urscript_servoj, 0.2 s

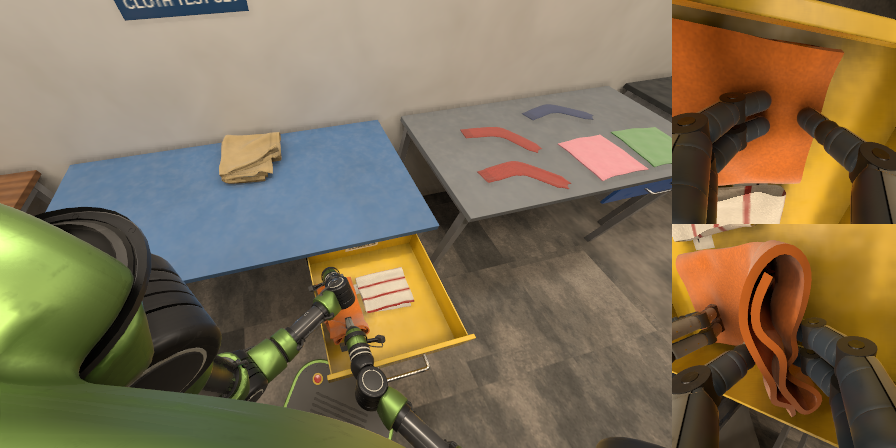R joints -68 -26 102 109 33 82, 292 47 743, 39 26 -88, -73 -49 -47, 2, tips 0 -16 144, 12 4 146, -12 2 147. L joints -23 -10 88 -48 -61 -101, 431 168 683, 10 9 -99, 78 62 13, 20, tips 0 19 145, 12 -18 146, -12 -18 147. Torso joints 638. Base. Head 20 55. Camera 99 24 1633, 54 20 -82, 34 -94 0
servoj([-1.1837, -0.4599, 1.7829, 1.8953, 0.5831, 1.4344]) # right
rq_move(252) # right
set_thumb([0.000, -0.016, 0.144]) # right
set_index([0.012, 0.004, 0.146]) # right
set_middle([-0.012, 0.002, 0.147]) # right
servoj([-0.4053, -0.1779, 1.5351, -0.8435, -1.0718, -1.7543]) # left
rq_move(214) # left
set_thumb([0.000, 0.019, 0.145]) # left
set_index([0.012, -0.018, 0.146]) # left
set_middle([-0.012, -0.018, 0.147]) # left
set_torso([0.638])
set_base([0.000, 0.000, 0.0000])
set_head([0.3490, 0.9590])

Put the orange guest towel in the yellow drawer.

servoj([-1.1768, -0.4477, 1.7529, 1.8700, 0.5713, 1.4628]) # right
rq_move(255) # right
set_thumb([0.000, 0.015, 0.127]) # right
set_index([0.012, -0.019, 0.133]) # right
set_middle([-0.012, -0.022, 0.132]) # right
servoj([-0.3932, -0.1688, 1.5193, -0.8562, -1.0538, -1.7620]) # left
set_thumb([0.000, 0.019, 0.146]) # left
set_index([0.012, -0.019, 0.147]) # left
set_base([0.000, 0.000, 0.0001])
